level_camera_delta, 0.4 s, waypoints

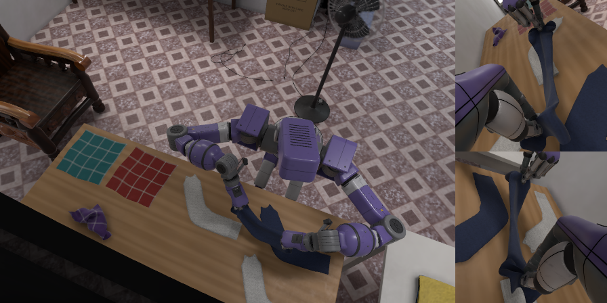R 69 1217 472, 0 100 0, 43 0 -90, 0, tips 15 38 125, 17 51 125, 7 45 63, -10 43 55. L 256 1217 310, -1 100 -1, 96 0 -29, 0, tips 15 -37 125, 17 -52 126, 6 -45 62, -10 -43 56. Base. Camera 2184, 1 86 52, 100 -1 0

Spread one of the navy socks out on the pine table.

R499500500t504529486i506471484m500500501r500500500 L499500500t503474490i505524489m500500500r500501500 B500531500
